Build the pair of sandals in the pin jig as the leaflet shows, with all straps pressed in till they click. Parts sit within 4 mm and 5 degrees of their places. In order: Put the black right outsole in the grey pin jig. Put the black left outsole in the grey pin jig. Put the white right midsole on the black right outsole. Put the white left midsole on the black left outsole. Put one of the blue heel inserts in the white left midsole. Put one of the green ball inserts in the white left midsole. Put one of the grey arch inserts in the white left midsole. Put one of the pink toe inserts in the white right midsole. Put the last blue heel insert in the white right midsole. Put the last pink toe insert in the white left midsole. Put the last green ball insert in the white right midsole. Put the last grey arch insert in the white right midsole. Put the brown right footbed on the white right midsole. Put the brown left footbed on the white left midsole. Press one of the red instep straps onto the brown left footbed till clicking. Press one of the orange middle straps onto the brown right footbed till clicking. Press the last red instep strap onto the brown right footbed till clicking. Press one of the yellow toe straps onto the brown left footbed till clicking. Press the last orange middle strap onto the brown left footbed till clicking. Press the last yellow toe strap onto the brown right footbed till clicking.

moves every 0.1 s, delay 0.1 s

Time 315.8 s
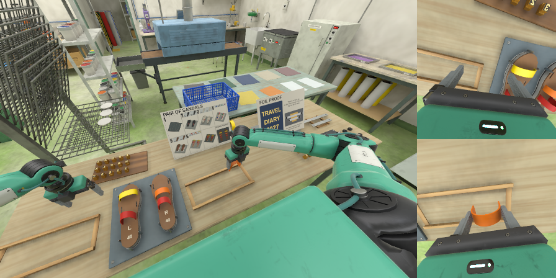C546 R533658356500600500589500546066e620592327 L368651309500600501591500541105e340566226 E477546

B536494567
B535494567
B533494564
B528495554
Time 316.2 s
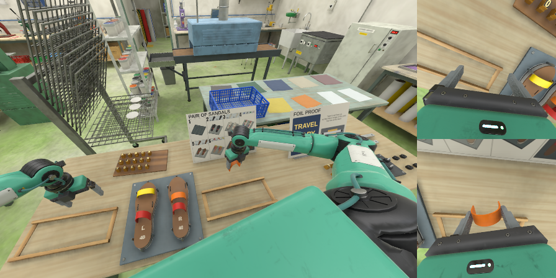C546 R533659355500600499589500546066e621592325 L369652309500600500591500541105e341565224 E477546

B522496542
B512498524
hold
hold
